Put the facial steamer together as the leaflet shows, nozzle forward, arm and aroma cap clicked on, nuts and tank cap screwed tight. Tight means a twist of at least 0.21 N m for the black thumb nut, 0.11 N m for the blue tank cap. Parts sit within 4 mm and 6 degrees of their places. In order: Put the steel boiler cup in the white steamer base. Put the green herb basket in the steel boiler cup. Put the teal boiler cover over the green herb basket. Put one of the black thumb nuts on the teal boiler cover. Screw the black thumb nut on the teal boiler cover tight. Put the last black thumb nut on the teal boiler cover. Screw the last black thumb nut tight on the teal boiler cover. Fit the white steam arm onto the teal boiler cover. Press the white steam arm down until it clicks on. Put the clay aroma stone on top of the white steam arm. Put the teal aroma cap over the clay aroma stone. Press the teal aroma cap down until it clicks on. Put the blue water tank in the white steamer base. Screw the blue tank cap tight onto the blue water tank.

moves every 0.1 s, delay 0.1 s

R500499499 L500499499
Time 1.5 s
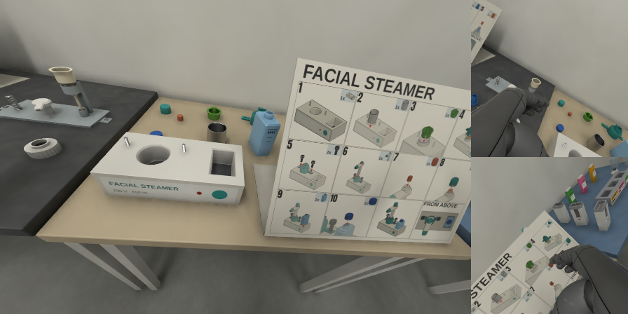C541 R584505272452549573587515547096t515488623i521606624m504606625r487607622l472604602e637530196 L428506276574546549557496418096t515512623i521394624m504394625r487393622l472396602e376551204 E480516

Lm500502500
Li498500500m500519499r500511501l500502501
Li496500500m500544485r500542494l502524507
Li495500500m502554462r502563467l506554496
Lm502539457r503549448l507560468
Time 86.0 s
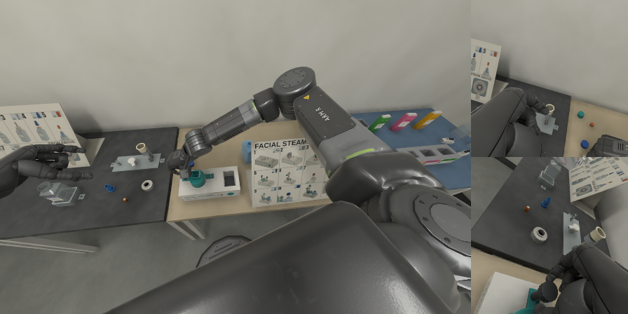C554 R446642330501600500400501509019t515523624i515570625m507544572r490540562l478539558e539557340 L407581303556570544562500422054t516500625i515407626m506456574r490460566l478461559e373557187 E477554

R500498502501477501500m500500501r500500502l501500501e499501500
R500499500500477500500m500500502r500500502e510528500
R502499500499475500500r500500502
R502498500500469500500r500500502l500500501e506543494
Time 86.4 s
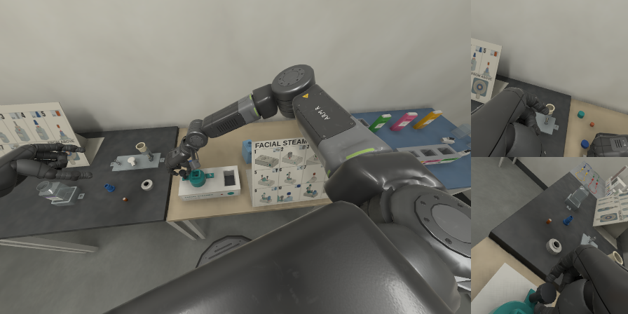C554 R446640331501600500404500472018t515523624i515570625m507543574r490540565l479539559e539560340 L407580303556570544562500422054t516500625i515407626m506456574r490460566l478461559e373557187 E477554

R501499500500461500500
R501500499500455500500
R500499499500450501500
R501499499500445500500
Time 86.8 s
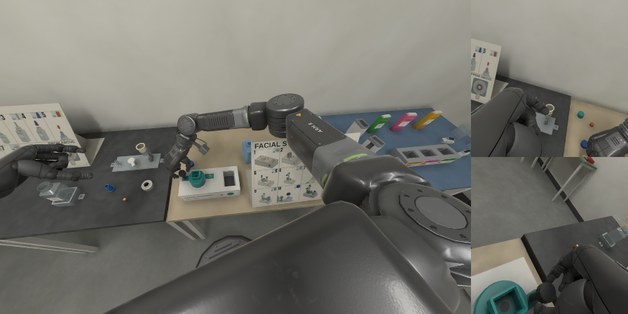C554 R446641331500600500436500423018t515523624i515570625m507543574r490540566l479539560e531573336 L407581303556570544562500422054t516500625i515407626m506456574r490460566l478461559e373557187 E477554

R501499499500443500500
R501499499500449500500
R502498500500469500500
hold
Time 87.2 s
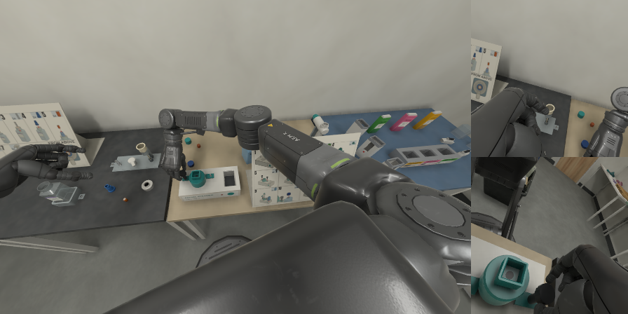C554 R446641330500600499494499400018t516523624i515570625m507543574r490540566l479539560e514574328 L407581303556570544562500422054t516500625i515407626m506456574r490460566l478461559e373557187 E477554

hold
hold
R501499500501500500500
hold
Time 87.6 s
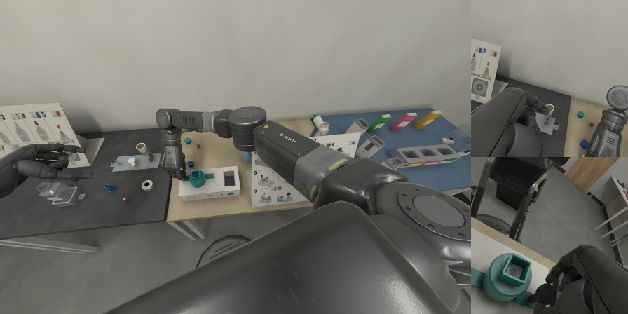C554 R446641331500600499498499400018t516523624i515570625m507543574r490540566l479539560e510573326 L407581303556570544562500422054t516500625i515407626m506456574r490460566l478461559e373558187 E477554

Rt500504500i500496500
R501500499501502500500t500505500i500495500
R502500500501507500500t500505500i500495500
R502499500500517500500t499500500i500495500e520499511
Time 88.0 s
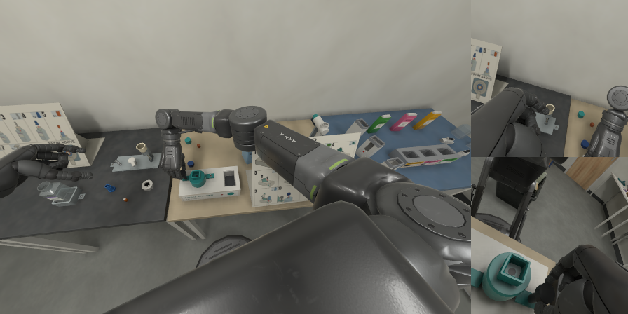C554 R446641331500600500496500400014t516526625i515567626m507543574r490540566l479539560e511573327 L407581303556570544562500422054t516500625i515407626m506456574r490460566l478461559e373558187 E477554

R502499499500528500500t500502500i500498500
R502499500500541500500t501509498i501492498m500500499r500500499l500500499
R501499500500550501500t502517495i502486495m500500497r500500497l501500497e554500519
R501499500500554501500t503520494i503482494
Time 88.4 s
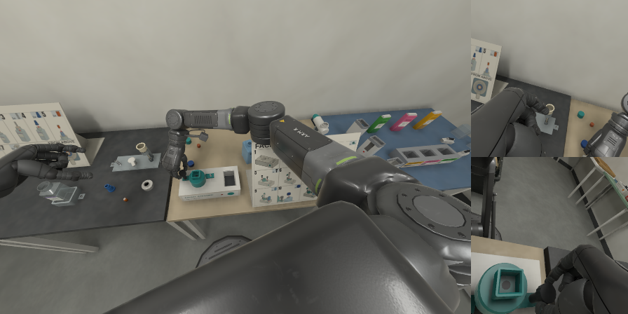C554 R446641331501600501453501412012t515527625i515565626m507543574r490540565l478539559e523574333 L407581303556570544562500422054t516500625i515407626m506456574r490460566l478461559e373558187 E477554

R501499500500551501500m500500497r500500497l501501497e542486513
R501498500500545501500i502481494m500500497r500500497l501500497
R501498500500538501500m500500497l500500498
R501498500500534501500m500500497r500500497l500500498
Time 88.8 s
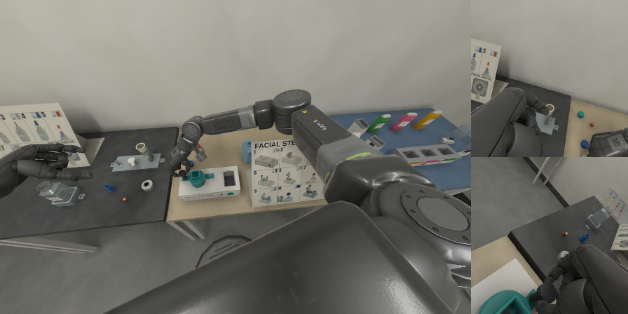C554 R446641331500600500406501466011t515528624i515565625m507543569r490540561l479539555e541567339 L407581303556570544562500422054t516500625i515407626m506456574r490460566l478461559e373557187 E477554

R502499499500531500500m500500497l500500498e507490503
R502499499500532500500t502510498i502489497m500500497r500501497l500501498e510511499
R502499500500535500500t502511497i502487496m500500497l500501498
R502499500500540500500t503513496i502485495m500500497r500501498
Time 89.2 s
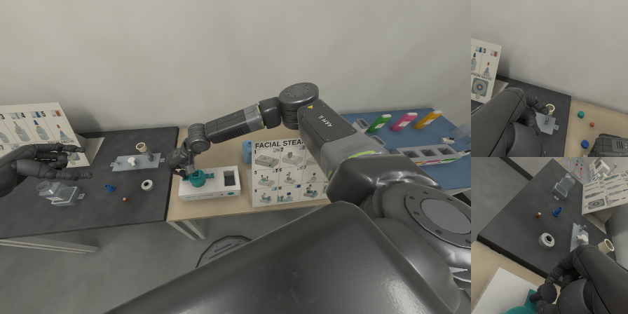C554 R446641330500600500400500504011t515528624i515566626m507543566r490541558l479540553e544566340 L407580303556570544562500422054t516500625i515407626m506456574r490460566l478461559e373557187 E477554

R501499500500547500500t503515496i503482495m500501498r500501499l500501499e492526492
R501499500501551500500t502517495i503479493r500501499l500501499
R501498500501554500500m500501499r500501499e472525488
R502499500500556499500r500501499
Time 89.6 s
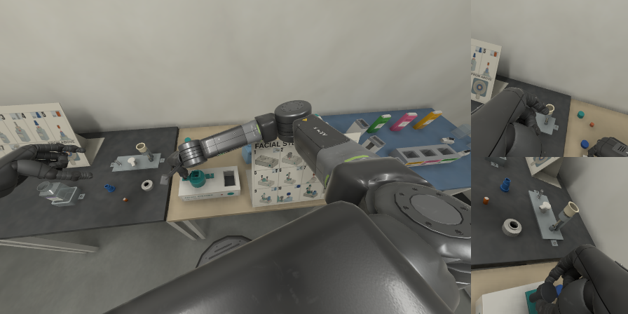C554 R446641330499600500423500564011t516529624i515566625m507544563r490542557l478541551e542576337 L407581303556570544562500422054t516500625i515407626m506456574r490460566l478461559e373557187 E477554

R502499500500556499500i503480494r499501499
R502498500500556499500e455519478
R503498500501556499500t501514496i503483495
R503499499500555499500t501516495i503481494r500501500e455509475
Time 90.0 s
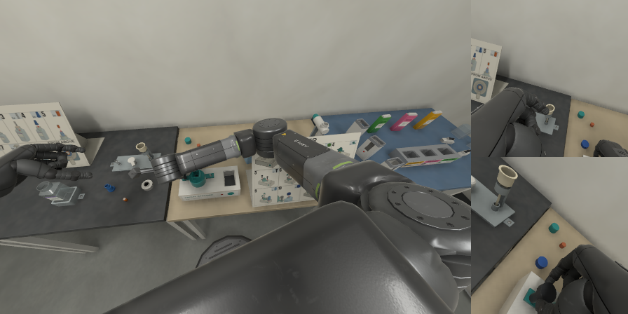C554 R446641331499600500490500600011t516529624i515565626m507545562r490542556l478541551e528585329 L407580303556570544562500422054t516500625i515407626m506456574r490460566l478461559e373557187 E477554

R503499499500555499500t501515496i503483495e454494479
R503498498500544499500t501517495i503481494e463485487
R503498498500523499500i503480493
Rt500518494
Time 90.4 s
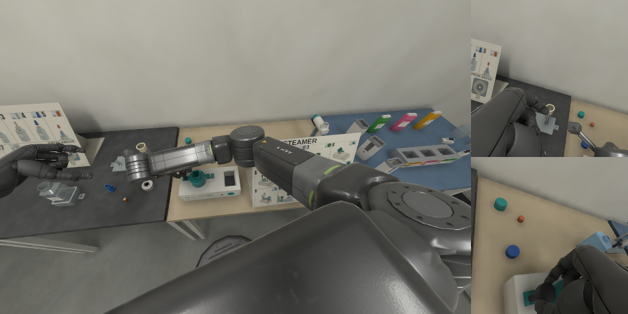C554 R447641331500600500555499583011t517528624i516565626m507545562r490543556l478542551e510584321 L407581303556570544562500422054t516500625i515407626m506456574r490460566l478461559e374558187 E477554

R502498498500500500500
hold
R502499499500500500500
hold
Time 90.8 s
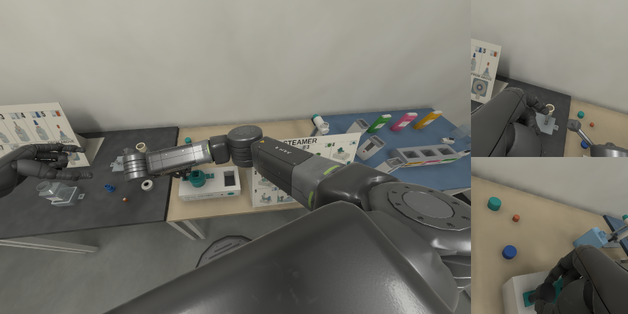C554 R446641331500600501556499583011t517528624i516565626m507545562r490543556l478542551e510584320 L407580303556570544562500422054t516500625i515407626m506456574r490460566l478461559e373558187 E477554

hold
hold
R502498499499497500500t500516496i502484495
R502498498499493500500t500507498i501493498
R502498498499484500500t500499500i500501500
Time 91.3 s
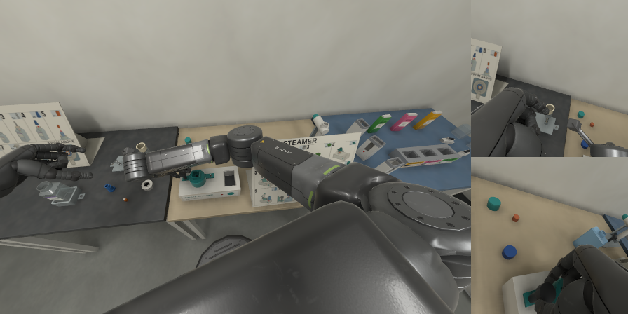C554 R446641331500600501556499583012t516528624i516565626m507545562r490543556l478542551e510584321 L407580303556570544562500422054t516500625i515407626m506456574r490460566l478461559e373558187 E477554

R501498499500474500500i500501500
R501499499500460500500t499498500i500501500
R501499500500449500500t499498500i500501500e534483525
R502499500499443500500t499497500i500502500
